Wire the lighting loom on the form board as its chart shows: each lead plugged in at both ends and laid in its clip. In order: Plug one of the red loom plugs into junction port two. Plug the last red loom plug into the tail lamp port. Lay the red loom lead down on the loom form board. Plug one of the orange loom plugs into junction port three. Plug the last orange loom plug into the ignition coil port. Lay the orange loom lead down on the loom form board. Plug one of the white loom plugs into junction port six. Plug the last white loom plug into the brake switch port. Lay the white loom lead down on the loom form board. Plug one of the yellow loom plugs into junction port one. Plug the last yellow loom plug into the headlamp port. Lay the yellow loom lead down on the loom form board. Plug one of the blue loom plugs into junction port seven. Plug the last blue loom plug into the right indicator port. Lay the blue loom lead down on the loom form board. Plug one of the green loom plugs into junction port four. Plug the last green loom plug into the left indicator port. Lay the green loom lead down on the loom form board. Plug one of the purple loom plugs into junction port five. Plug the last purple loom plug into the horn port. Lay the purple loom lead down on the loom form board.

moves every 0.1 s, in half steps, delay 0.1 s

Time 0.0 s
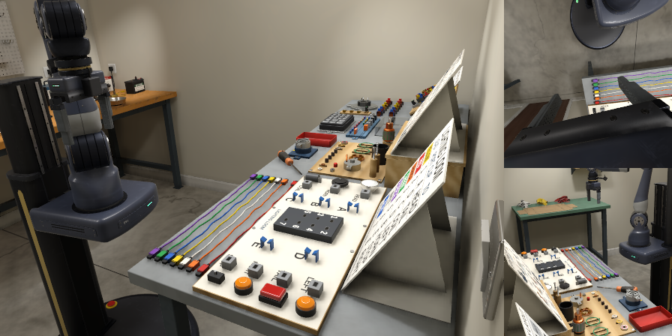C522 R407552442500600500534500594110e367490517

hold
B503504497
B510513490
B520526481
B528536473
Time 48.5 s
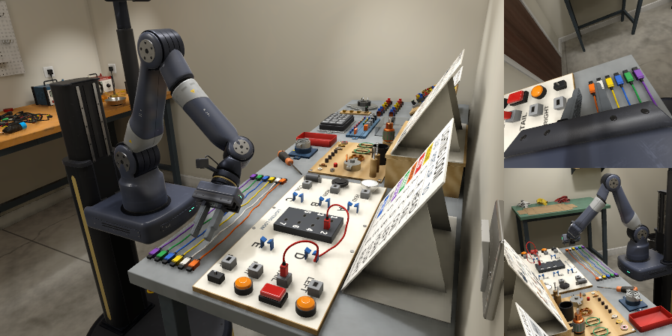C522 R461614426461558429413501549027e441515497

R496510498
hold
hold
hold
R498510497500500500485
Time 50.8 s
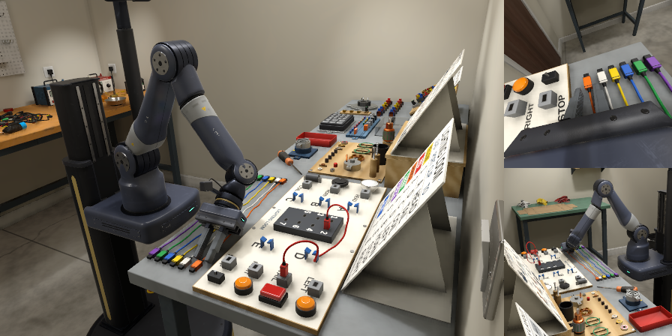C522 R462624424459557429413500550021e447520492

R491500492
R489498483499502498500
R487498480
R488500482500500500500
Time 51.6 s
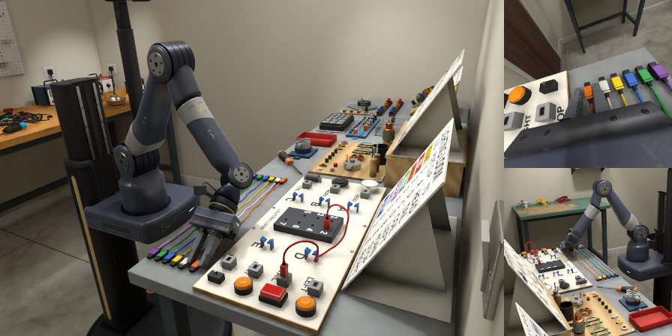C522 R459624419459557429413500550021e446521490

hold
hold
hold
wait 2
R500468500501506492500
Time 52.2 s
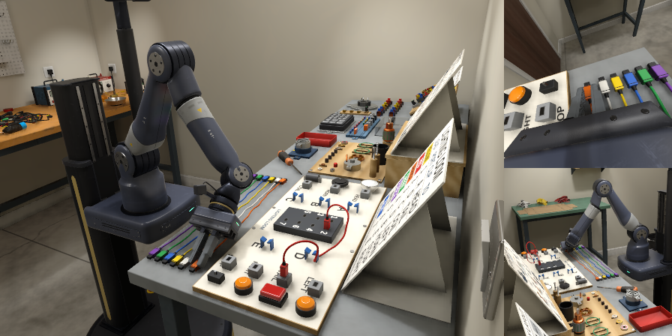C522 R459624419459557429413500550013e445521490

R501436502505512483500
R502418506507518477500
R505414506508520471500
R505414506508520471500
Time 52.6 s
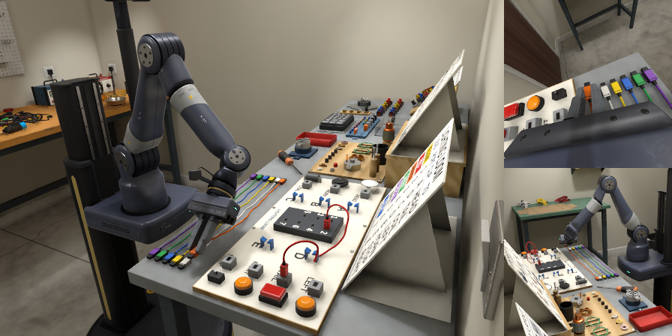C522 R460611420461565435419509558013e434512497

R505414506508522471500
R511420507508522471500
R515420509508522471500
R520428512509520473500
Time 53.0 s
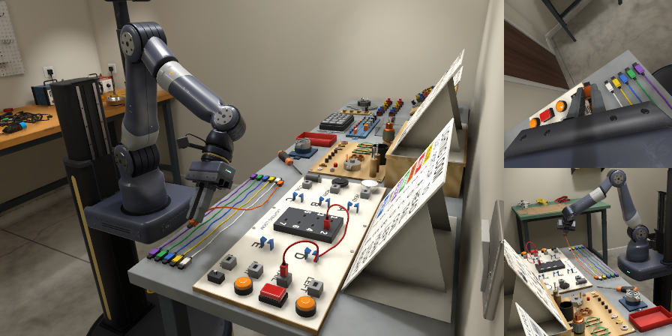C522 R462592422467577445434522571013e424507504

R527438515508520471500
R538448519508522471500
R546458522508522471500
R555466528508522471500
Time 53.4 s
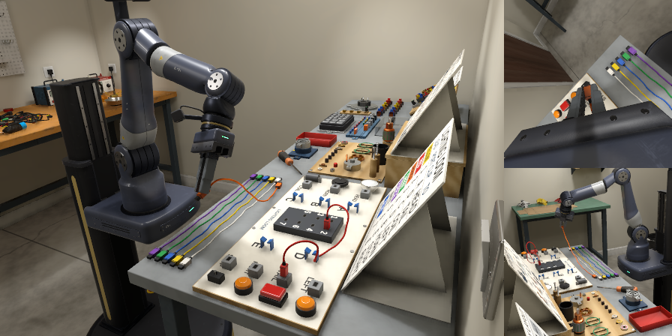C522 R469580426477586455452530582013e421506506

R563474532508520471500
R571484535509520470500
R578492538509522470500
R581496538508522471500
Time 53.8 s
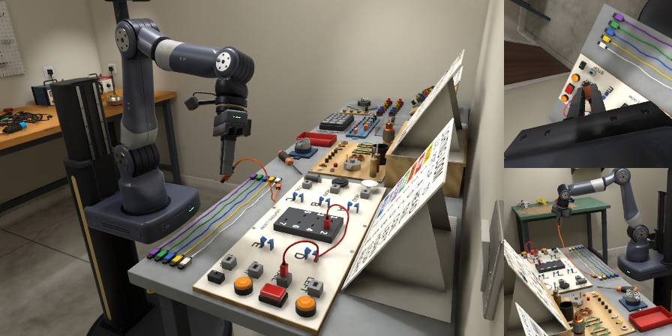C522 R484575433491593463473533590013e424507506

R582498539508520471500
R582496539508520471500
R585496540509520470500
R585498540509520470500
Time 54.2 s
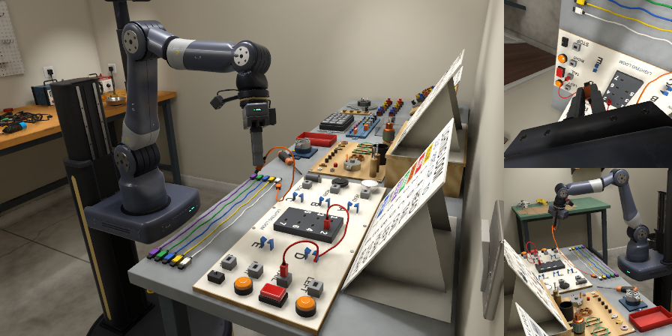C522 R502574442505595469494531595013e429508506

R580500536508520471500
R573510534506522469500
R565520530508522468500
R555536525509520470500
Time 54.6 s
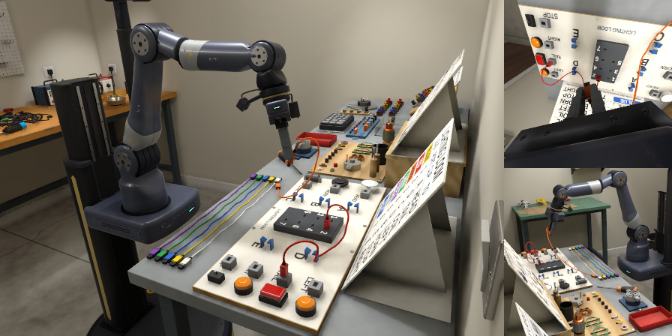C522 R517575449520594473513525596013e432509506

R545548518508520471500
R533562512508520471500
R524572511509520470500
R519578508508520471500
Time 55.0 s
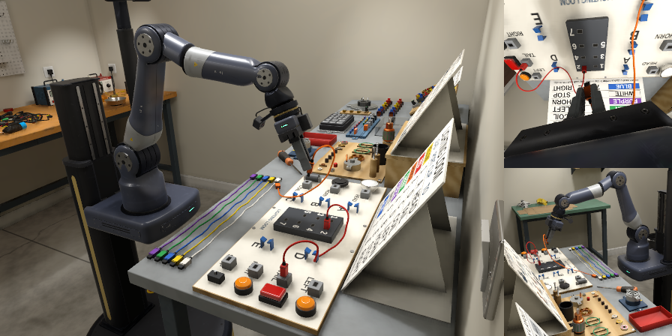C522 R529587454538589474535512593013e435510506

R518578506506520472500
R511574504504514479500
R505568503503508488500
R501556502502504493500
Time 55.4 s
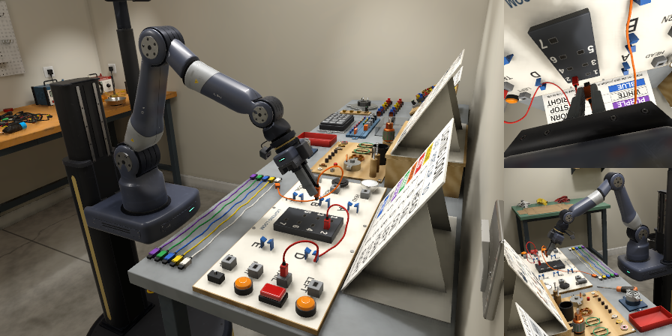C522 R532604455550582472547501588013e439513504

R500540500
R497518500
hold
R498498501
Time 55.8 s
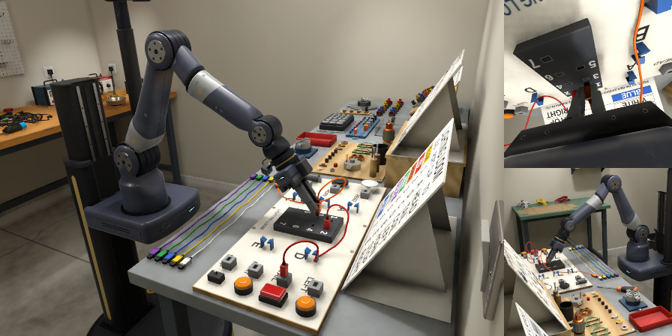C522 R533612455551582473549499587013e442514503

hold
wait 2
R499504498
R499510498502500499500
R499514498
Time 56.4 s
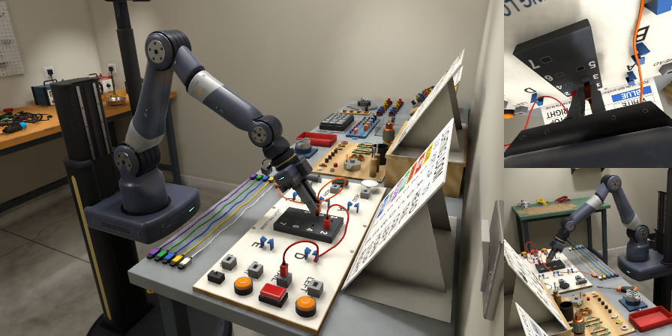C522 R533612455551582473548499587013e442515502

R498514501
R498514501
R500516500
R500516500
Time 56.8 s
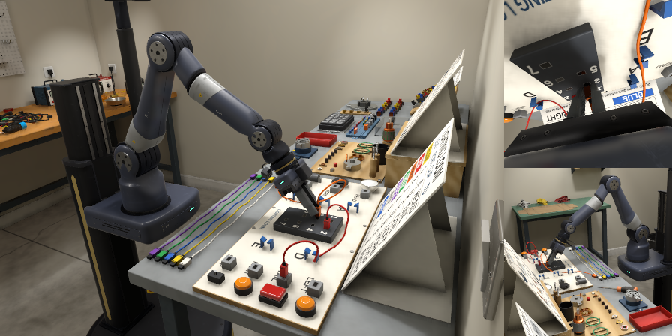C522 R533614455552581473549498587013e443515502

hold
hold
hold
R502518499
R502524499
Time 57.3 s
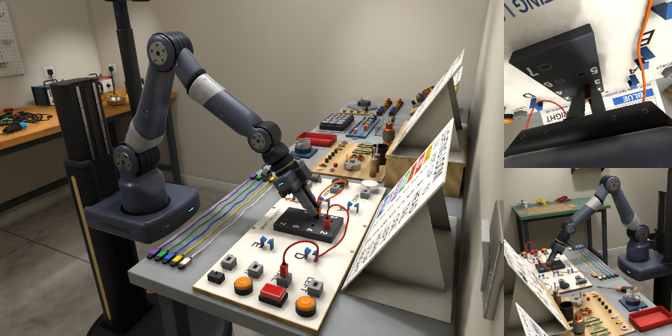C522 R533615455552581473549498587013e443515502

R503528498
R503532498
R505532496
hold
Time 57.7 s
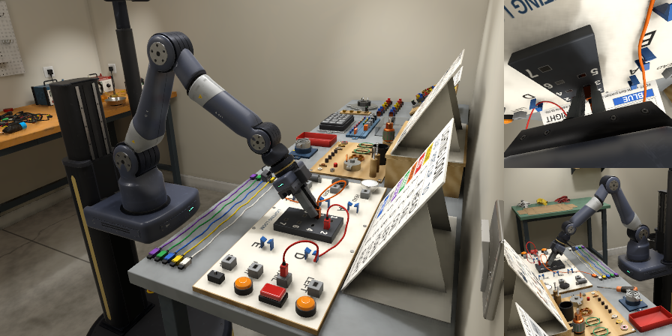C522 R533616455553580472548498587013e444516501

hold
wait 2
R503524498
R502514499
R500504500
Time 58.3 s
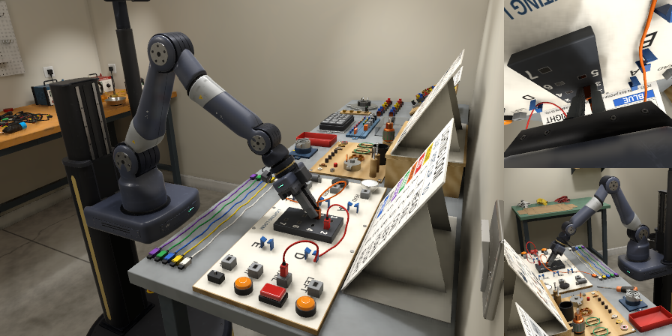C522 R533616455552581472548499587013e444516501

R500500500
R500498500
hold
hold
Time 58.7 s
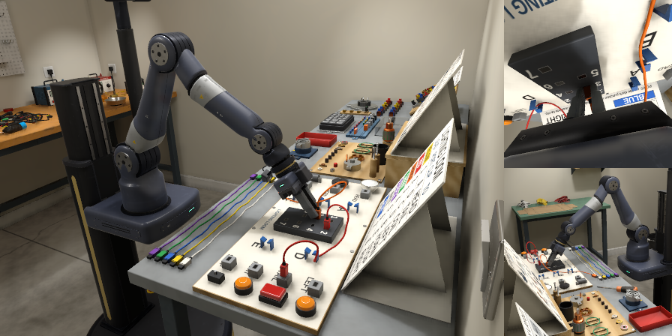C522 R533616455551582473549499587013e444516501

R500498500500500500510
hold
hold
R497498500
R488484504
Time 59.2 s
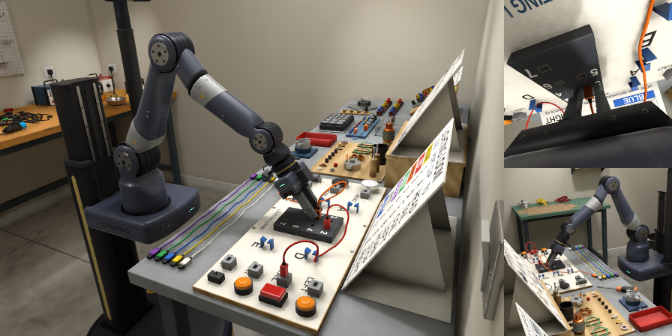C522 R533616455551582473549499587023e444516501

R474458513
R466438524505502503540
R463434540516508508540
R469446548524514511540
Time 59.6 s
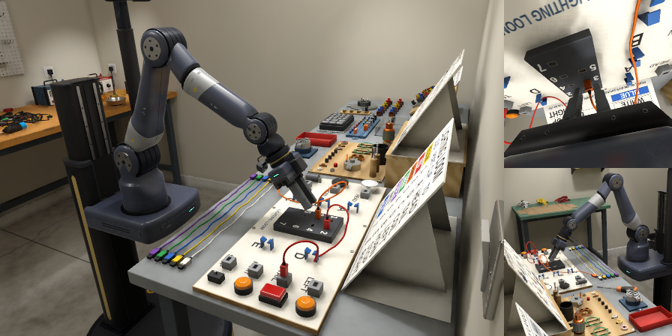C522 R528607459549583475550497587029e435510506

R478464550527518515533
R484480548528518516500
R487484548530518515500
R489484547531518516500
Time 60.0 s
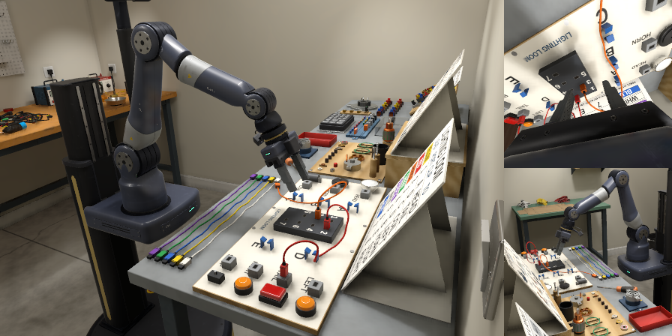C522 R524600468539591485560487579060e432509509

R488484546531516516500
R488484546530516515500
R487482548530518515500
R489482547530518515500
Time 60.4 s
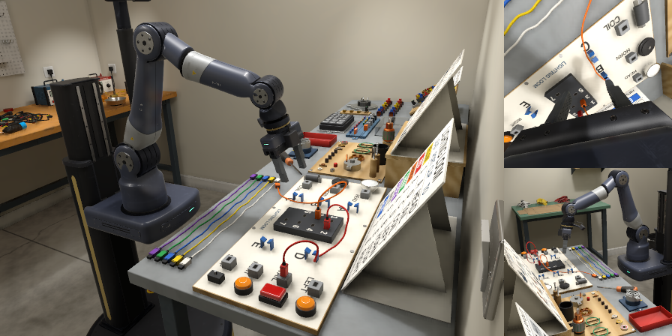C522 R521596478527596502571478567066e433509509

R489482547530518515500
R489484547528516516500
R489486547530516515500
R489490544530518515500
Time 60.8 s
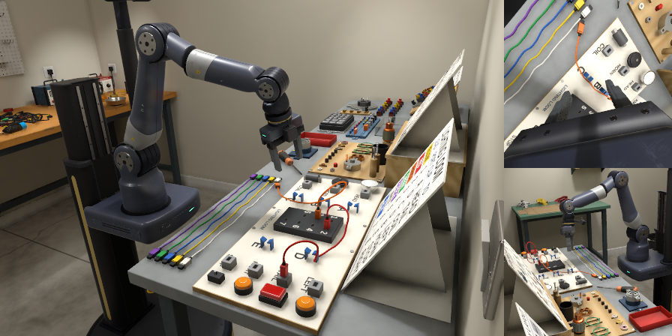C522 R519592490516596522583475549066e435510509

R488494543530518515500
R488500543531518516500
R490504539531518516500
R490510536530518515500
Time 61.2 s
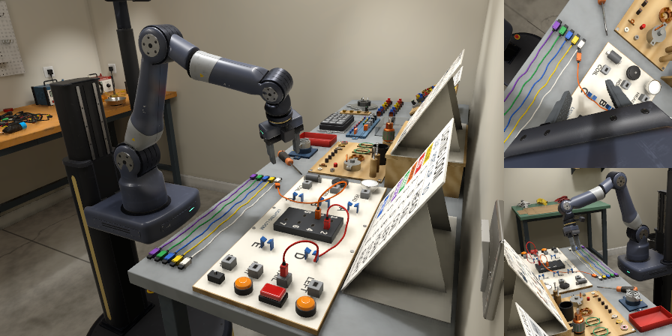C522 R516592500509590542592476531066e438511507

R489516534530518515500
R488522533530518515500
R488528530528516513500
R490530529528516513500
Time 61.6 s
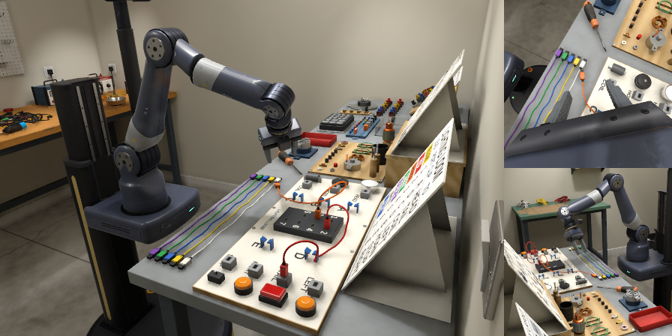C522 R514596507506580560597482514066e442514504

R490532529530518515500
R490534529528518516500
R491536527528518516500
R495538522524514511500
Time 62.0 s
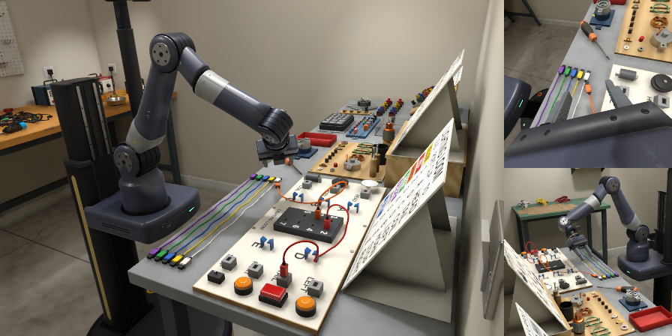C522 R513602513506568573600491500066e445516502

R496542518517510509500
R497534512509506505500
R498516507
hold
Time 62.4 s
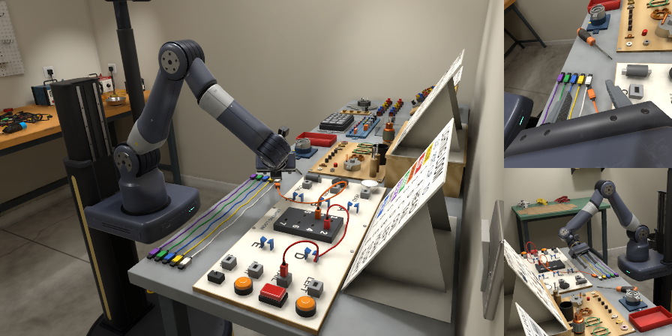C522 R512611517508558581600499491066e451521498

R497498500500500500500
hold
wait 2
R498510504500496500460
R499520508497494500460
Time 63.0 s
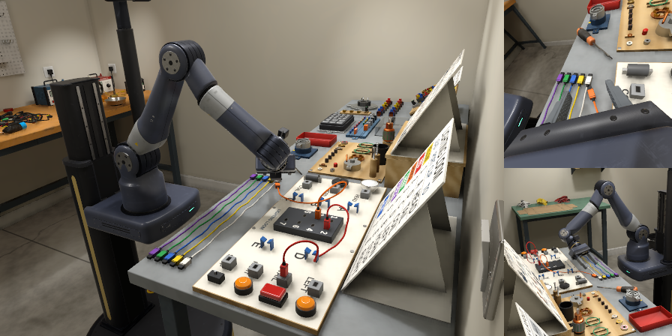C522 R512611517508558581600499491066e452521498

R499524508497492500460
R496522508497492500468
R497522510497494500500
R499520508497494500500
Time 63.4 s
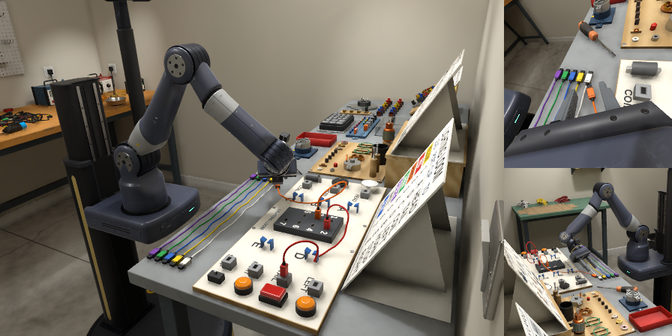C522 R512616519504559581600499496038e454523498

R498522507497494500500
R498522507497496500500
R497522505
R498520504
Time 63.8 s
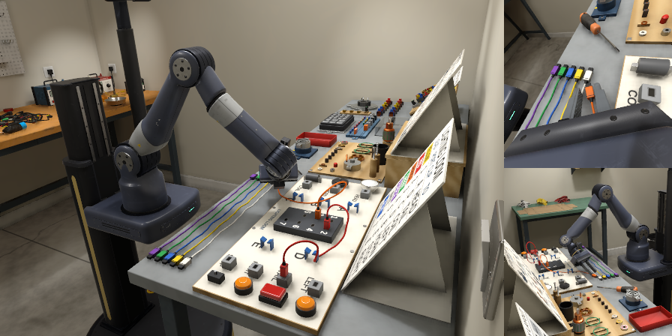C522 R512621521501560580600499500024e457526498

R498512501
hold
hold
R498500501500500500475
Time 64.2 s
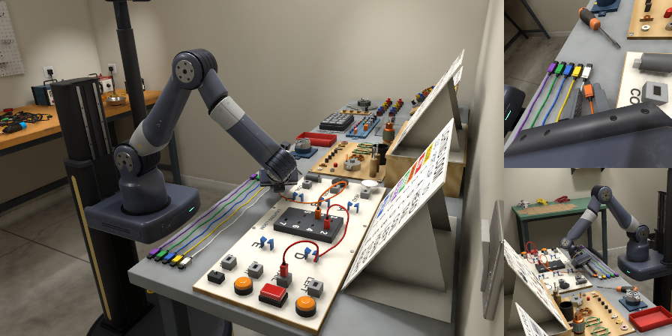C522 R512624521501561580600499500024e459527498

hold
hold
hold
hold
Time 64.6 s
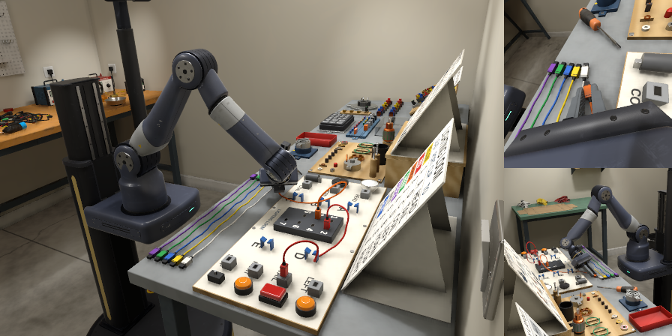C522 R512624521500560580600499500014e459527498

hold
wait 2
R499468498492496493500
R499434496484490490500
R499414496477484487500
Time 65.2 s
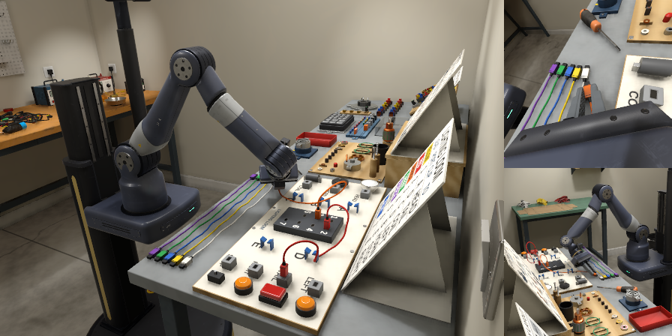C522 R512620521501563577600496502013e457525499

R502414496473482485500
R503416495471482482500
R502414493471480482500
R502416493472482484500
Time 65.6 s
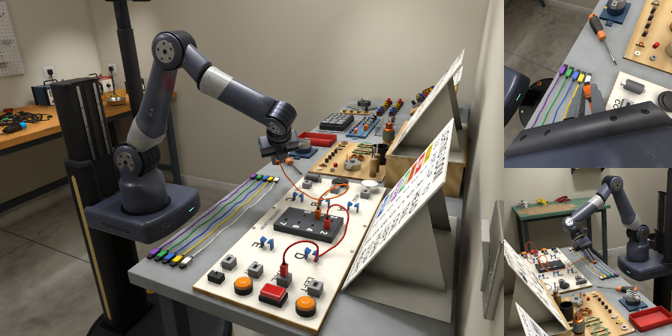C522 R513601520500578563598487517013e445515507

R503416495472482484500
R502414493471480482500
R504416492471480482500
R505416493471482482500
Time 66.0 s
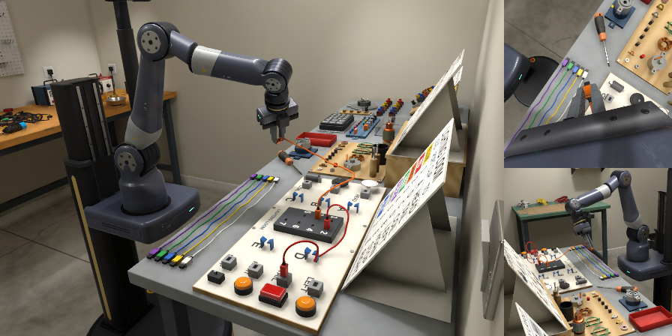C522 R514580518503591542591480537013e432508515

R509418493472482484500
R524430491472482484500
R541446491472482484500
R555470489471480482500
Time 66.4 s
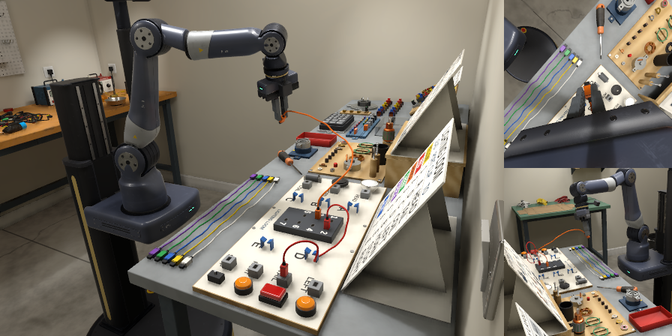C522 R519565517511597522582479553013e429507518

R564494488471480482500
R553526489471482482500
R532554492471482482500
R515572493471482482500
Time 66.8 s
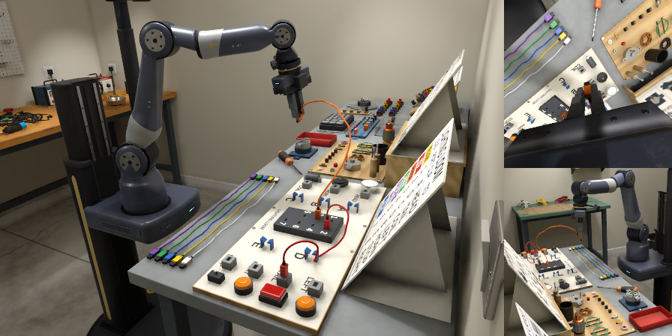C522 R531570515521598503571482569013e434508521

R508582494471482482500
R505584493472482481500
R504584492471480482500
R505582493471480482500
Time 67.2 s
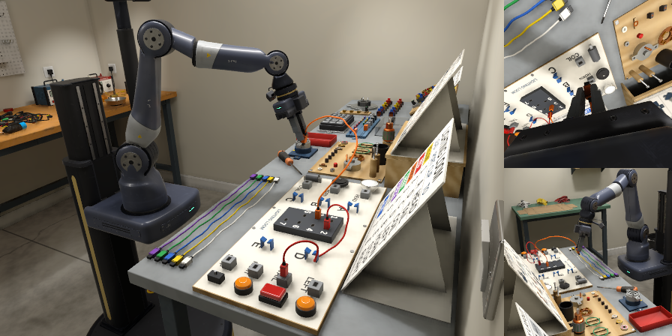C522 R533588513535593486558490581013e432507523

R505582493474482483500
R503576498480488488500
R502568499487492493500
R500556497
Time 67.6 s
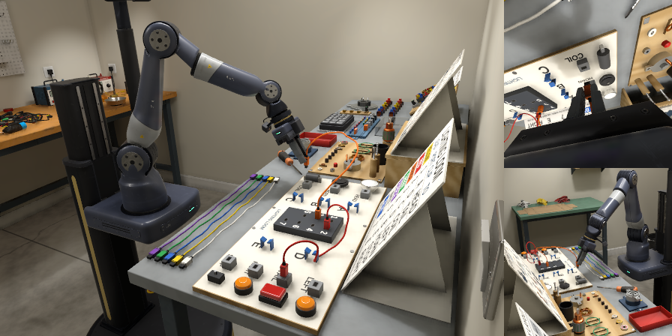C522 R534603513545586476550498587013e434508524

R499542498499498498500
R496524498
hold
R499498498
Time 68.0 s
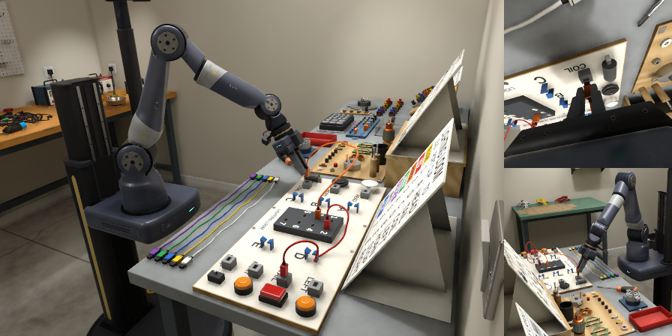C522 R534611513546585475548499588013e439510525

hold
hold
hold
hold
hold
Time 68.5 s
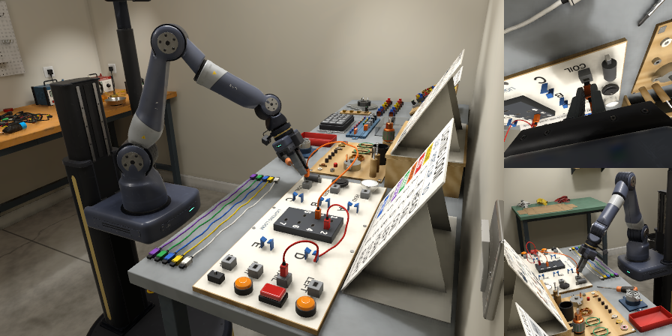C522 R534611513546585475548499588013e439510525

R499502498
R499508498
R499512498
R499512498
